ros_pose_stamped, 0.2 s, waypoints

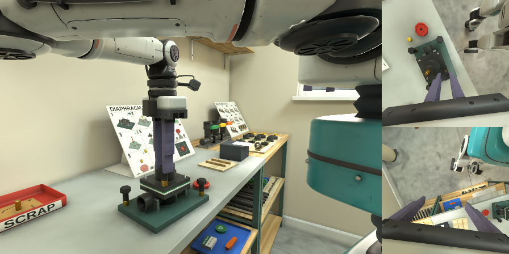R 322 -280 1149, 0 0 -100, 0 100 0, 128. L 380 269 952, 0 0 -100, -99 -12 0, 24. Base. Camera -71 461 1113, 85 -51 -13, -51 -86 0
right_pose: {position: {x: 0.3222, y: -0.2796, z: 1.1494}, orientation: {x: 0.000, y: -1.000, z: -0.001, w: 0.000}}
right_gripper: {position: 0.1280}
left_pose: {position: {x: 0.3795, y: 0.2692, z: 0.9525}, orientation: {x: -0.748, y: 0.663, z: 0.000, w: 0.001}}
left_gripper: {position: 0.0244}
base: {forward: 0.0000, left: 0.0000, turn_left: 0.000}

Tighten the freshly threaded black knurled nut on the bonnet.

right_pose: {position: {x: 0.3219, y: -0.2797, z: 1.1494}, orientation: {x: 0.000, y: -1.000, z: -0.001, w: 0.000}}
left_pose: {position: {x: 0.3791, y: 0.2692, z: 0.9523}, orientation: {x: -0.560, y: 0.829, z: 0.000, w: 0.001}}
left_gripper: {position: 0.0154}
base: {forward: 0.0005, left: -0.0001, turn_left: 0.000}
